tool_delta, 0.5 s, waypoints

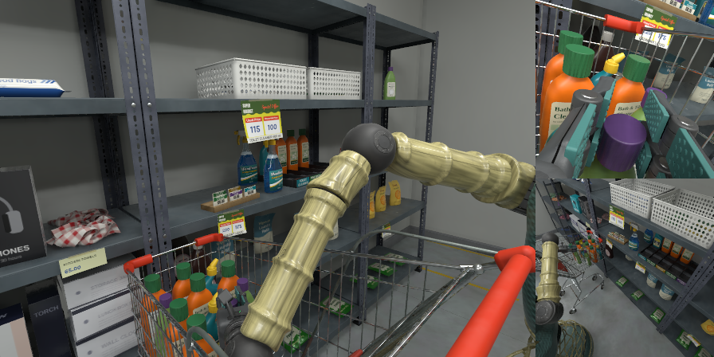R -107 434 654, -25 14 96, 97 0 26, 28. Base. Camera 709, -1 21 98, 100 4 0

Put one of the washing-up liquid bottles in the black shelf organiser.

R683500476500500500472 B500500500
